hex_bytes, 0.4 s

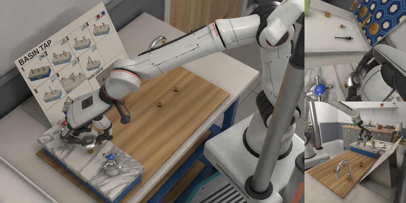R -184 1206 902, 2 100 1, -99 3 -12, 27, tips 24 33 156, 23 98 157, 9 64 89, -14 61 79, -32 59 72. Camera 1352, 1 75 66, 100 -1 0

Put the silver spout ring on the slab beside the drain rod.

80180D85F800800800EA47FD80C8007FE7F17F7800800800800800800800800800
